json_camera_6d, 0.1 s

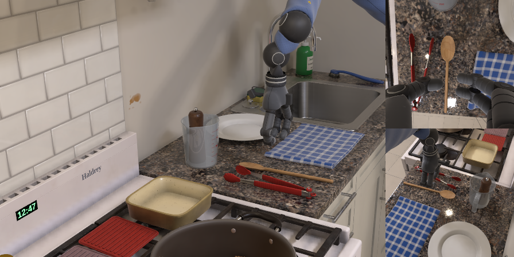R 247 36 1786, 3 93 37, 49 -34 81, 26, tips 0 -25 159, 15 23 160, -15 23 160. Camera 789, -3 -93 -36
{"arm": {"position": [0.247, 0.036, 1.786], "rotation": [-0.874, -0.151, 0.463, 0.485, -0.337, 0.807], "gripper": 0.026, "thumb": [0.000, -0.025, 0.159], "index": [0.015, 0.023, 0.160], "middle": [-0.015, 0.023, 0.160]}}

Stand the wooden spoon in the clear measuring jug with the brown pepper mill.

{"arm": {"position": [0.246, 0.044, 1.787], "rotation": [-0.885, -0.145, 0.443, 0.465, -0.340, 0.817], "gripper": 0.026, "thumb": [0.000, -0.025, 0.159], "index": [0.015, 0.024, 0.160], "middle": [-0.015, 0.024, 0.160]}}
